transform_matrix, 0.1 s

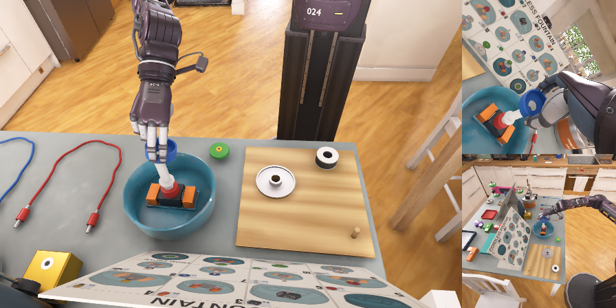R 635 -229 1043, 28 -9 -96, 91 35 23, 51, tips 12 6 104, 20 70 105, 5 70 105, -8 35 48, -18 35 43. Base. Camera 922 28 1433, -60 -25 -76, -32 95 -6
matrix: -0.319 0.906 0.277 0.635 0.931 0.355 -0.087 -0.229 -0.177 0.230 -0.957 1.043; gripper: 0.051; thumb: 0.012 0.006 0.104; index: 0.020 0.070 0.105; middle: 0.005 0.070 0.105; ring: -0.008 0.035 0.048; little: -0.018 0.035 0.043
base: 0.000 0.000 0.000

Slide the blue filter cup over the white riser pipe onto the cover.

matrix: -0.318 0.907 0.276 0.637 0.931 0.353 -0.089 -0.235 -0.178 0.229 -0.957 1.040; gripper: 0.037; thumb: 0.014 0.025 0.102; index: 0.019 0.058 0.104; middle: 0.005 0.062 0.104
